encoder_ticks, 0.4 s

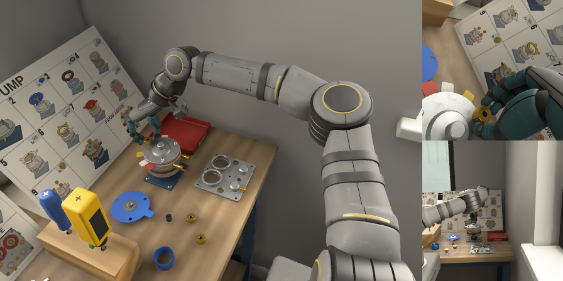R joints 79 74 84 77 -52 57 -37, 536 -235 110, -1 -1 -100, 89 45 -1, 20, tips 13 23 105, 20 56 106, 5 55 105. Torso joints 572. Base. Camera 143 204 638, 33 -64 -69, -90 -43 -3
2946,2892,2999,2920,1451,2698,1629,20,13,23,105,20,56,106,5,55,105,572,0,0,2048

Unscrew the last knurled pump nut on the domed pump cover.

2831,2514,2682,3163,1236,2440,2679,22,13,22,104,20,57,106,5,56,105,572,0,0,2048
